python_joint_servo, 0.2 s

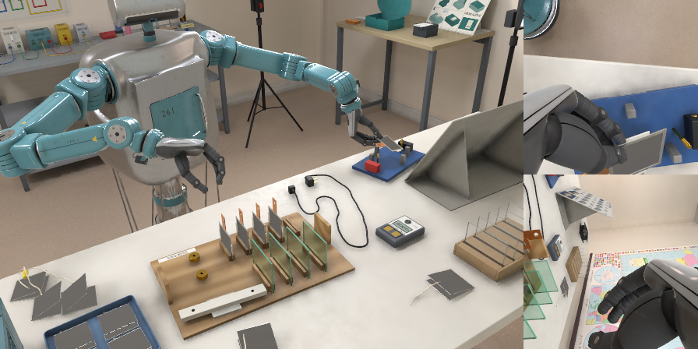R joints 64 71 -55 115 66 -33 -24, 558 -282 262, 72 -8 -69, 40 86 32, 22, tips 15 28 125, 24 65 126, 6 65 125. L joints 64 49 -59 80 50 -78 -125, 604 430 99, 78 42 -47, 41 23 88, 0, tips 15 -42 124, 24 -54 125, 6 -54 125. Torso joints 391. Base. Camera 1234 -867 785, -58 65 -50, 77 64 -6
right.servo_j([1.124, 1.244, -0.952, 2.001, 1.145, -0.578, -0.418])
right.gripper.move(0.022)
right.move_thumb(0.015, 0.028, 0.125)
right.move_index(0.024, 0.065, 0.126)
right.move_middle(0.006, 0.065, 0.125)
left.servo_j([1.119, 0.860, -1.034, 1.395, 0.879, -1.367, -2.183])
left.gripper.move(0.000)
left.move_thumb(0.015, -0.042, 0.124)
left.move_index(0.024, -0.054, 0.125)
left.move_middle(0.006, -0.054, 0.125)
torso.move(0.391)
base.move(0.000, 0.000, 0.000)

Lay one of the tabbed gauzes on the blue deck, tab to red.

right.servo_j([1.125, 1.243, -0.953, 2.001, 1.145, -0.579, -0.418])
left.servo_j([1.102, 0.854, -1.039, 1.383, 0.868, -1.342, -2.181])
left.move_thumb(0.016, -0.052, 0.120)
left.move_index(0.023, -0.049, 0.123)
left.move_middle(0.005, -0.049, 0.123)
